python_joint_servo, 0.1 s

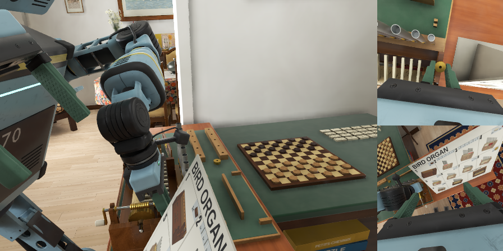R joints 131 73 -65 134 -82 95 -118, 401 -295 365, 49 11 -87, 3 -99 -11, 110. L joints 130 -9 -113 86 -90 69 105, 469 -105 115, 27 5 -96, 16 -99 0, 24. Torso joints 411. Base. Camera 561 -511 453, -8 93 -36, 100 7 -5
right.servo_j([2.286, 1.279, -1.133, 2.340, -1.438, 1.667, -2.051])
right.gripper.move(0.110)
left.servo_j([2.276, -0.165, -1.979, 1.504, -1.568, 1.213, 1.827])
left.gripper.move(0.024)
torso.move(0.411)
base.move(0.000, 0.000, 0.000)

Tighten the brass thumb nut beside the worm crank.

right.servo_j([2.292, 1.279, -1.129, 2.337, -1.433, 1.670, -2.053])
left.servo_j([2.279, -0.081, -1.968, 1.595, -1.616, 1.097, 1.399])
left.gripper.move(0.021)
torso.move(0.409)
